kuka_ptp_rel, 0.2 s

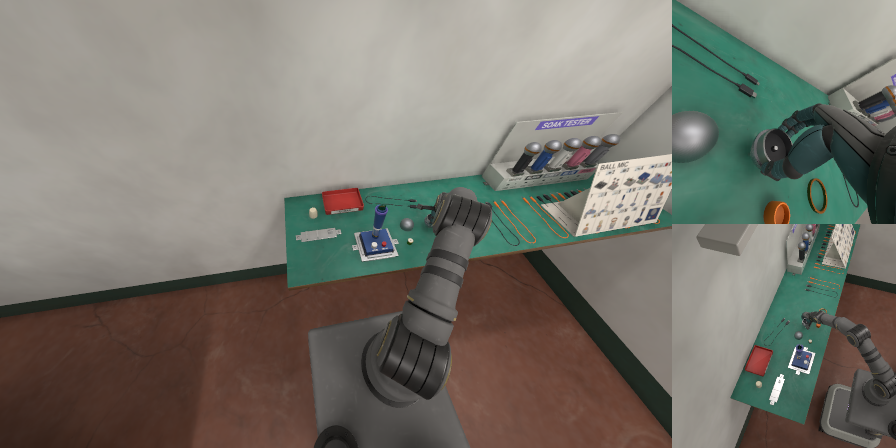R joints 39 59 0 73 -7 12 8, 536 -365 846, -1 0 -100, 77 -64 -1, 46, tips 13 10 105, 20 69 106, 6 69 105. Torso joints 590. Base. Camera 15 144 1557, 62 -12 -78, -18 -98 0

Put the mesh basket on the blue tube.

PTP_REL {A1 5.49, A2 -3.33, A3 7.77, A4 3.60, A5 -2.28, A6 0.55, A7 -7.71}
GRIP(31.1)
